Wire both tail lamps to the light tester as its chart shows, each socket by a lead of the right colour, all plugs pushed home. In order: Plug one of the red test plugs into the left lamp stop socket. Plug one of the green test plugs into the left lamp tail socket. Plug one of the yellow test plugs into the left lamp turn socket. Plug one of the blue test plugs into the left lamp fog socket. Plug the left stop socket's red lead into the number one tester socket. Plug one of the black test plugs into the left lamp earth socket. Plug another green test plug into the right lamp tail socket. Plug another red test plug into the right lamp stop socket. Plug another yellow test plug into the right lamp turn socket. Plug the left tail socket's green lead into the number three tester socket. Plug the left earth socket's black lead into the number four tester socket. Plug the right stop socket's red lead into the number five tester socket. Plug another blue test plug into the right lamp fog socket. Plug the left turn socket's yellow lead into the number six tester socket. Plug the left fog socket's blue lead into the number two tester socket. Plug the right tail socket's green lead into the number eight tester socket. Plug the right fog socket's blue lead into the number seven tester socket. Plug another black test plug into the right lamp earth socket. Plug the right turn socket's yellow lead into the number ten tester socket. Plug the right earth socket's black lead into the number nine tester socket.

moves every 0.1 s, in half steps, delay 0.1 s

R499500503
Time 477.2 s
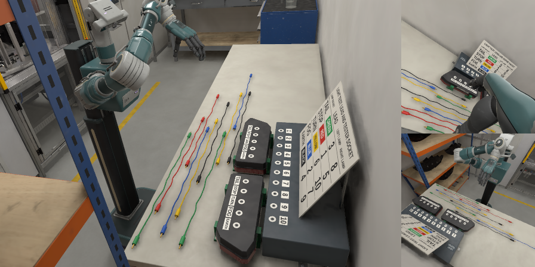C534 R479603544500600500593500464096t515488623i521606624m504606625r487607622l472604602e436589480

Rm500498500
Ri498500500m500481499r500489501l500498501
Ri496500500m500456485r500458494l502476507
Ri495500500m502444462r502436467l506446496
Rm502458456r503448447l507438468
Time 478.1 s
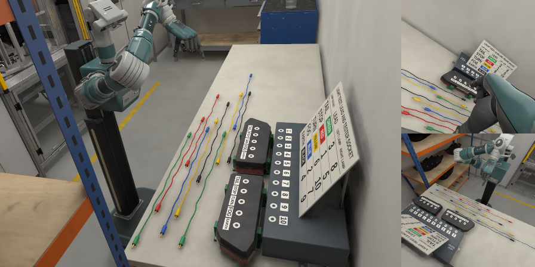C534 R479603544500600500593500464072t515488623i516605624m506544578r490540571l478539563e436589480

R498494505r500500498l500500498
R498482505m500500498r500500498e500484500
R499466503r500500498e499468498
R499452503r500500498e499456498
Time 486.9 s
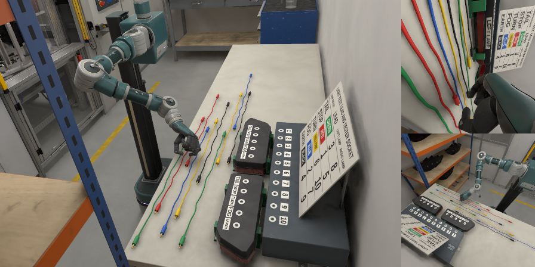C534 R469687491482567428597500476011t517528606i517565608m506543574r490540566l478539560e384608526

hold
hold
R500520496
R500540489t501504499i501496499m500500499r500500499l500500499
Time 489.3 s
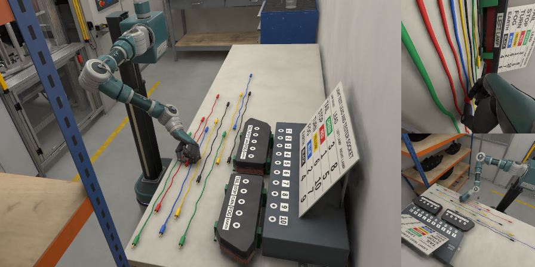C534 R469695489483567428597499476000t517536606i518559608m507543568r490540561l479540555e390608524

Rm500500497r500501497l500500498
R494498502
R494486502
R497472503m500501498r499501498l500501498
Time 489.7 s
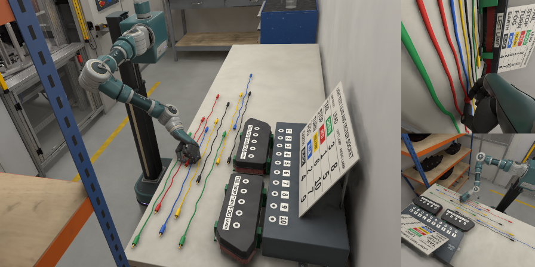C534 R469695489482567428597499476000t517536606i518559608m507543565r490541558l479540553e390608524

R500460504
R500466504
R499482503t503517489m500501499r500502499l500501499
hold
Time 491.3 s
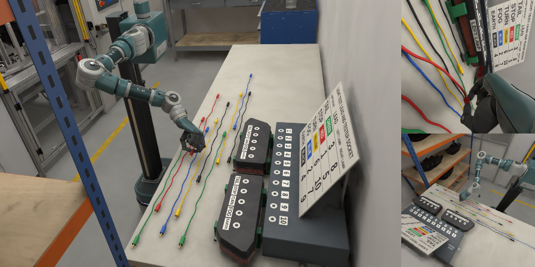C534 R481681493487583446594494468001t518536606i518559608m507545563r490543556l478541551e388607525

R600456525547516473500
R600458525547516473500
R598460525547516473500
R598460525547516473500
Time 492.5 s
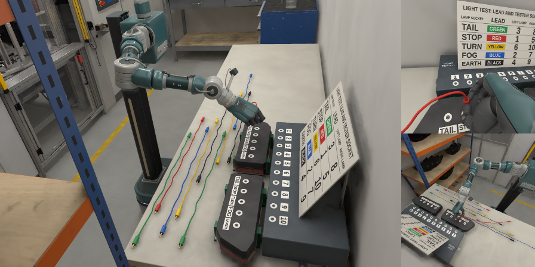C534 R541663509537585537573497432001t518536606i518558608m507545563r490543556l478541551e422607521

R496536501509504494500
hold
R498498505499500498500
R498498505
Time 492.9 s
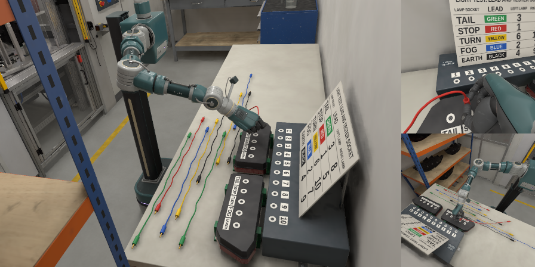C534 R541669509542581541572499430001t518536606i518559608m507545563r490543556l478541551e424609522

hold
hold
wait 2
R498498505
hold
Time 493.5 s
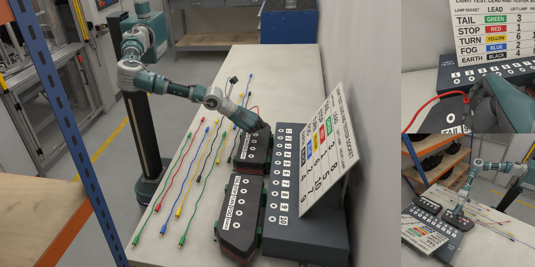C534 R541669509542581541572499430001t518536606i518559608m507545563r490543556l478541551e424609522

hold
hold
R495504504
R493512505
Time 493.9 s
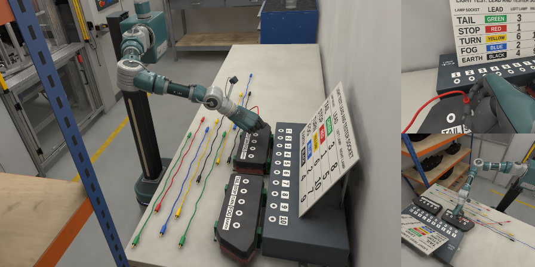C534 R541669510542581541572499430001t518536606i518559608m507545563r490543556l478541551e424609522

R493516503
R494514502
R497510503
R497508503
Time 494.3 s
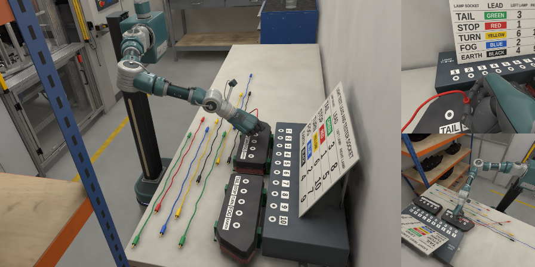C534 R540672509542581541572499430001t518536606i518559608m507545563r490543556l478541551e423610522

R494508502
R493508499
R493510499
R494512502
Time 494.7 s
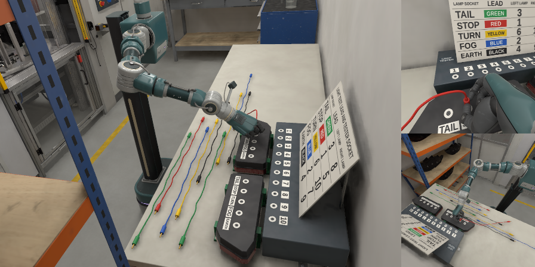C534 R540674509542581541572498430001t518536606i518558608m507545563r490543556l478541551e424610522

R495514504
R498512505
R498514505
R497516503
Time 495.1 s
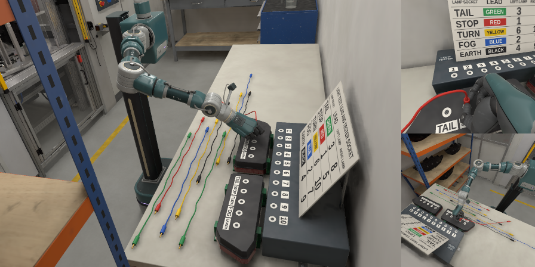C534 R540675509542581541572498430001t519536606i518558608m507545563r490543556l478541551e424611522

R495518504t500517489
R498518505
R498520505
R498520505
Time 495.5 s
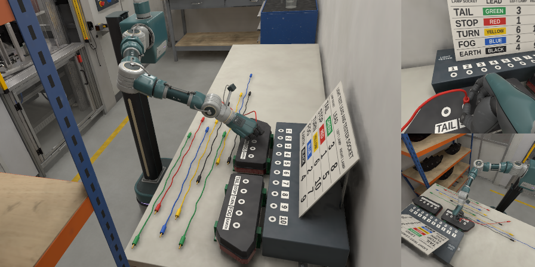C534 R540676508543581541571498430001t519536606i518558607m507545563r490543556l478541551e424612522

hold
hold
hold
Rt499517490i503484490
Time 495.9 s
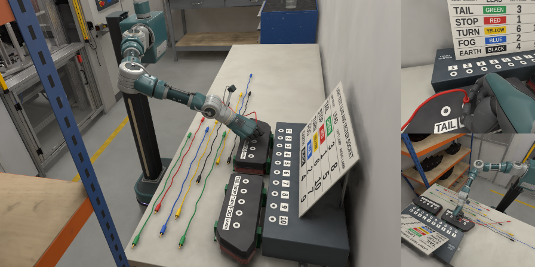C534 R540677508543581541571498430001t519535605i518558607m507545563r490543556l478541551e424612522

R495506504t500508496i502492496
R495500504500500500500t500499500i500499500
R498496505i499501500
Rt500498500i499502500
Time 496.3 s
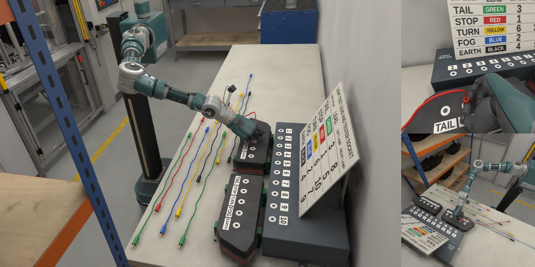C534 R539677508543581541571498430001t519535606i519558607m507545563r490543556l478541551e424612522

Rt500497501i499503500
R495494504t500496500i499504500
R484480491t499496501i499505500m500499505r500499502l500499501
R474460482t499497500m500499506r500498506l501498505
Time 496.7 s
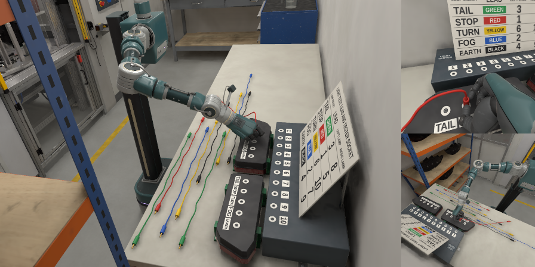C534 R539677508543581541571498430006t519532606i518561607m507545563r490543556l478541551e423612522

R471428488500492500500i500503500m500500506r500498504l500499504
R471404503498486501500m500500506r500497504l501499506
R462402528496478501500i500501500m500499505r500498504
R447420556497474503500m500499504l501499504
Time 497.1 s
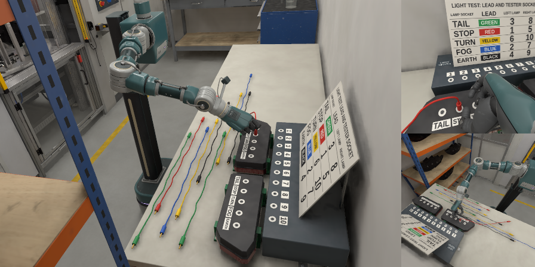C534 R534663505541581543575498433011t518529606i518565608m507544570r490541561l478540555e416609521

R427462576497472503500l500500502
R416502587499474503500r500501502
R416536587500474504500
R424554580499476503500m500500501
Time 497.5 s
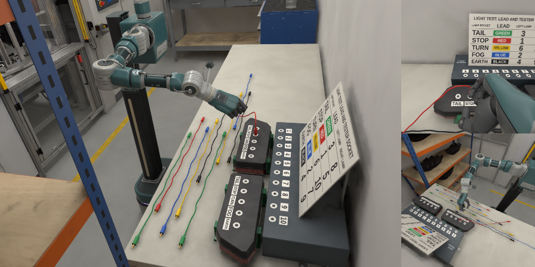C534 R517655521529583548587498450010t518529606i518566608m507543574r490540565l478539559e398606522

R443574562499476503500
R463588543499478503500r500500501
R483596522499480503500
R495598509499482503500
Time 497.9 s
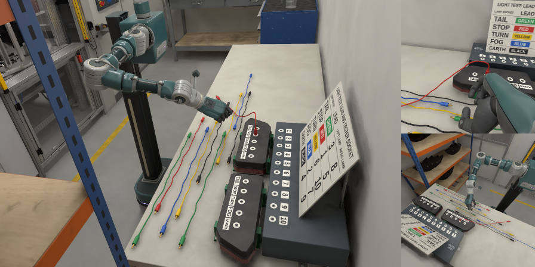C534 R506672532520584550594499465010t518529606i518566608m507543574r490540566l478539559e396607523

R499590503499488503500
R499574503498494501500
R497542503
R497514503
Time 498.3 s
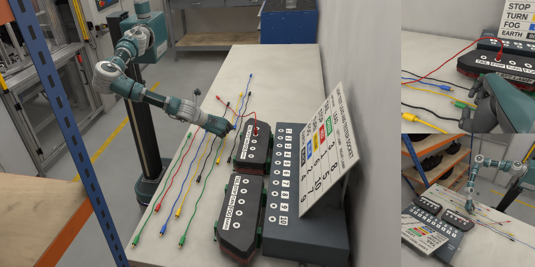C534 R506688533515584551596500472010t518529606i518566608m507543574r490540566l478539559e402610522

hold
hold
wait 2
R501496502
hold
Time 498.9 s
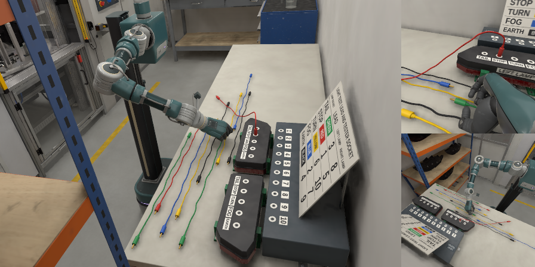C534 R506690533515585551596500472010t518529606i518566608m507543574r490540566l478539559e403610522

R501496502
hold
hold
hold
R505516517500498500500
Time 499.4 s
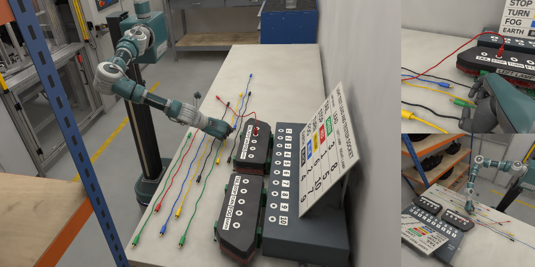C534 R506690532515585551596500472010t518529606i518566608m507543574r490540566l478539559e403610522

R508536531t500504499i501496499m500500499r500500499
R507542529499498498500t500502500i500498500m499500500r500501500
R504534520t500503499i500497499m500500499r500500499
R500518511t501507497i501493497m500500497r500500497l501500498
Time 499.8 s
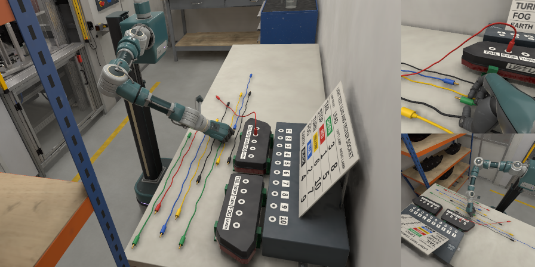C534 R508697537515585551596499474007t518531606i518563607m506543574r490540566l478539559e407613522

Rt500499500i500501501m500500501r500500501l501500500
Rt500503500i500497500m500500499r500500499l500500499
Rt499497502i499503503m500500502r500500502l500500502
Rt499497502
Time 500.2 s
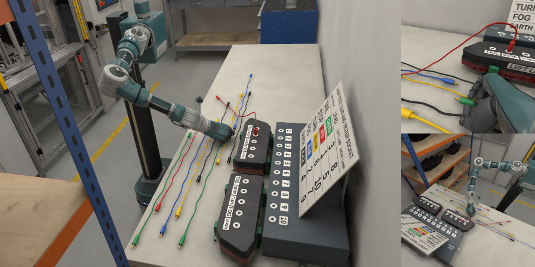C534 R508697537516585550596498473002t518534605i519560605m506543573r490540564l479539558e407614522

Rt499502502
R493510509t499503501
R491510510
Rt499503500
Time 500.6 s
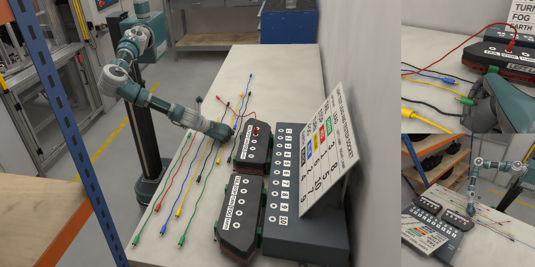C534 R508697537516585550596497473002t518535607i518562606m506543574r490540566l479539560e407613522

Rt499503500
hold
R493512509t500501498i500498500l500500499
Rt501508494i501491497m500500497r500500497l500500497
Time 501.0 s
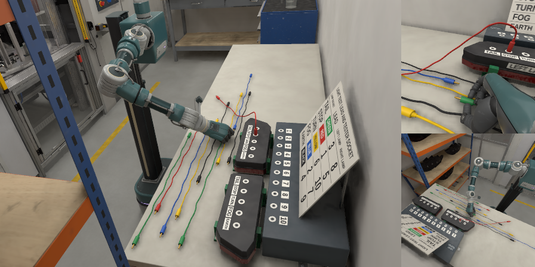C534 R508697537516585550596497474001t518536607i518562606m506543574r490540566l479539560e407613522

R493504509t502514490i503486493
R491492510t502515491i503485493m500500497r500500497
R495476509m500500497r500500497l501500497
R502462506t501515491i501485492m500500497r500500497
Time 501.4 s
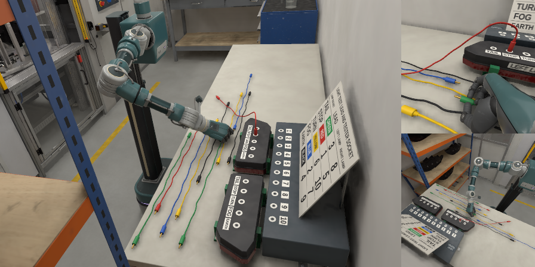C534 R507696537515585551597499474000t519538605i519560606m506543571r490540563l479539557e406613522

R506464504t500511494i502489495m500500497r500500497
Rt500506497i501493497m500500497r500500497l500500498
Ri500494497m500500497l500500498
Rm500500497r500501497l500500498
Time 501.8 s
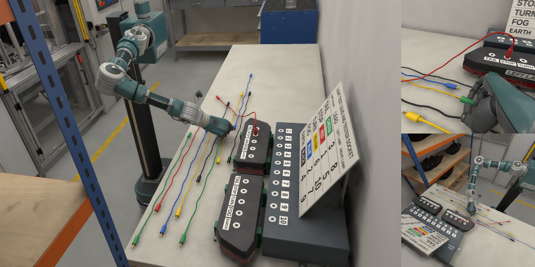C534 R508691537515585551597499474000t518538605i518560607m506543567r491540559l479540554e405611522

Rm500500497l500501498
R501468504488494498500
R507422506469484493500
R509390507456476487500t500507496m500501499r499501499l500501499
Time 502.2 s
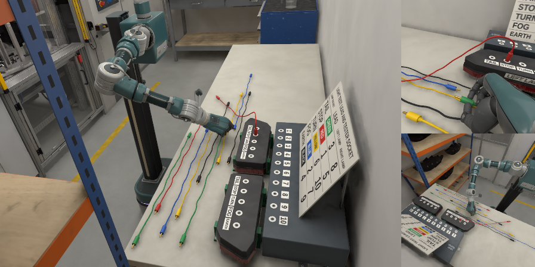C534 R508687537514587547597496477000t518538605i518560607m506543564r491541557l479540552e404611522

R511384506452474487500i501493496
R518390502450474488500t501509495i502492495m500502499r499501499l500501499
R529400497449474486500t501510494i502490494r500502499
R542416492449474486500t500506497i501494497
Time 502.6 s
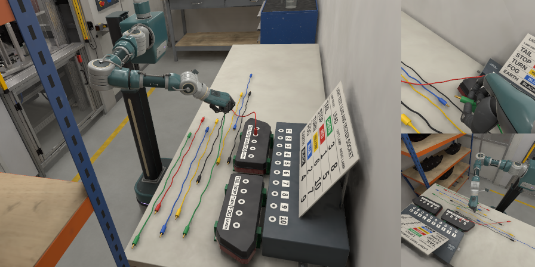C534 R512664536517597516598483499000t518538605i518560607m506545563r490542556l478542551e398606522

R556432484450474488500
R572448476452474487500e559496492
R586464468452474487500t500507496e572496493
R594476465449474486500t501509495i502492495e576496496
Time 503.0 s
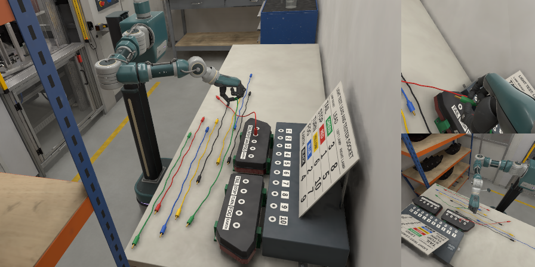C534 R525650530527595485594478525000t518538605i518560607m506545562r490543556l478542551e406606521

R594484465449474486500t501510494i502490494
R580504468449474486500t501512493i502488494
R558534477449474486500t501514492i503487493
R532562487452476487500t501515490i503485491
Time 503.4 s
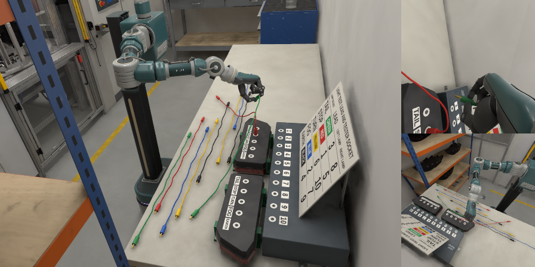C534 R545649522540581458585484550000t518538605i518560607m506546562r490543556l478542551e422606521

R510582498456478487500
R497586503468482489500t502517490i497484491
R496572506483490494500t503515491i500486492
R496548500t502511494i500489494
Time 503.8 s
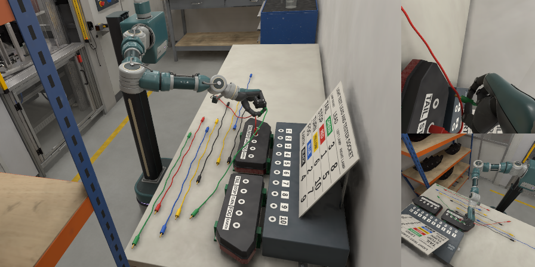C534 R548664520553564445576493565000t517538605i520559607m506546562r490543556l478542551e425612522

R493522492497500499500t501507496i500492496m500500499
R490504485
R489498483
R491498488m500500501
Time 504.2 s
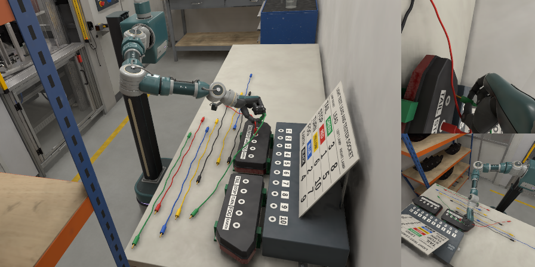C534 R547669518554563444575494565000t517538605i518560607m506546562r490543556l478542551e425614522

hold
hold
hold
hold
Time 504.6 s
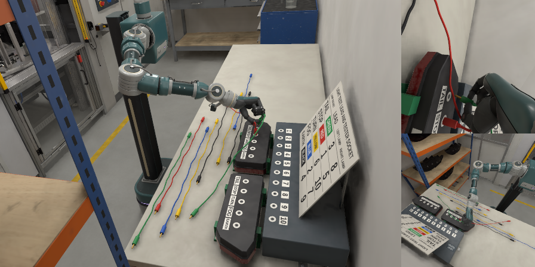C534 R546669516554563444576494565000t517538605i518559607m506546563r490543556l478542551e424614522

hold
R497500503
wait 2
R499500503
hold
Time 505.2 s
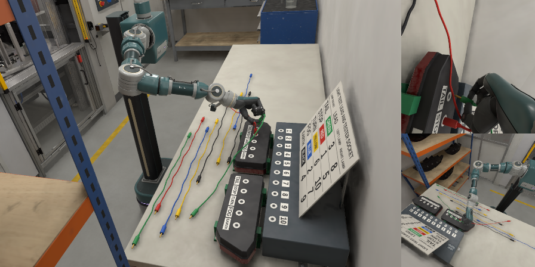C534 R546669516554563444576494565000t517538605i518560607m506546563r490543556l478542551e424614522

hold
hold
R494504502488498496500
R494506502478498494500
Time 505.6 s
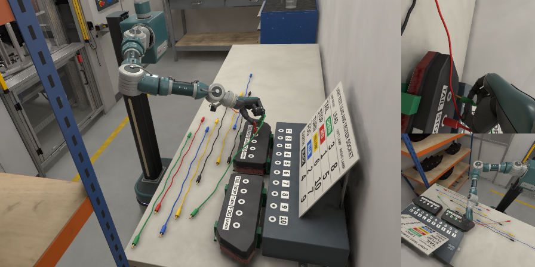C534 R546669516554563444576494565000t517538605i518559607m506546563r490543556l478542551e424614522

R494506502483498496500
hold
hold
hold
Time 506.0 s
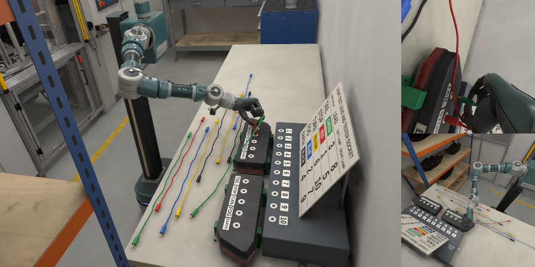C534 R545670516556555438575499567000t517538605i518559607m506546563r490543556l478542551e422617522

hold
R499500503
hold
R497500503
R497500503
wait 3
R499500503
R497504503
R497506503
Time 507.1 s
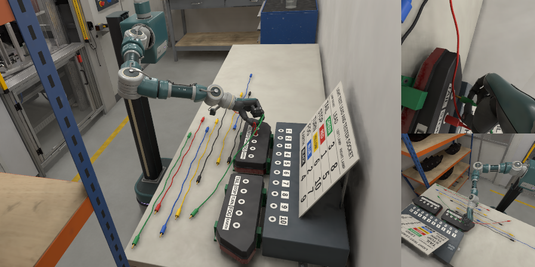C534 R545670516556555438575499567000t517538605i518559607m506546563r490543556l478542551e422617522

R495508504
R496508506
R495506509
R493502509
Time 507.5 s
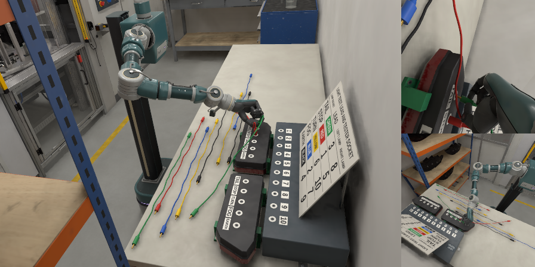C534 R545672516556555438575499567000t517538605i518560607m506546563r490543556l478542551e422618522

R491504510t502510495i502490495
R491506510t502511494i502489494
R492506507t503513493i503487493
Rt503515491i503485491
